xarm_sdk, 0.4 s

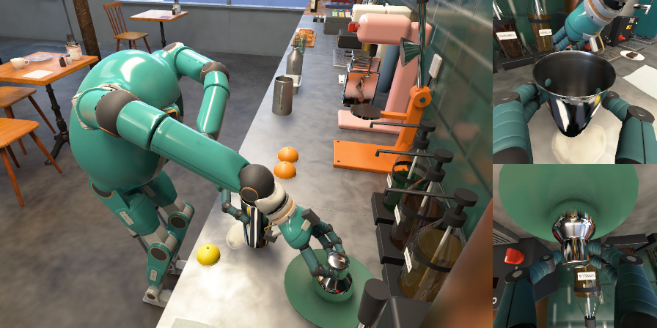R 705 -507 85, 71 -4 -70, 7 100 1, 37, tips 0 -27 145, 12 26 146, -12 28 147. L 529 -406 97, 75 -58 -32, -61 -80 0, 67, tips 0 40 145, 12 -44 147, -12 -44 147. Camera 623 -965 611, -18 81 -56, 98 22 1
right.set_servo_cartesian([704.8, -507.3, 84.6, 179.0, 45.7, 175.3])
right.set_gripper_position(251)
right.move_thumb(0.0, -27.3, 144.8)
right.move_index(11.5, 25.7, 146.1)
right.move_middle(-11.5, 28.5, 146.5)
left.set_servo_cartesian([529.1, -406.2, 96.8, 179.6, -71.6, -36.9])
left.set_gripper_position(452)
left.move_thumb(0.0, 40.3, 144.9)
left.move_index(11.5, -43.7, 146.6)
left.move_middle(-11.5, -43.9, 146.6)

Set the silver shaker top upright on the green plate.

right.set_servo_cartesian([703.6, -507.3, 85.6, 179.0, 45.4, 175.3])
right.set_gripper_position(254)
right.move_thumb(0.0, -29.5, 144.9)
right.move_index(11.5, 26.8, 146.1)
right.move_middle(-11.5, 29.6, 146.6)
left.set_servo_cartesian([529.1, -406.3, 97.0, 179.6, -71.6, -36.9])
left.set_gripper_position(451)
left.move_thumb(0.0, 41.5, 144.9)
left.move_index(11.5, -44.8, 146.6)
left.move_middle(-11.5, -45.0, 146.6)
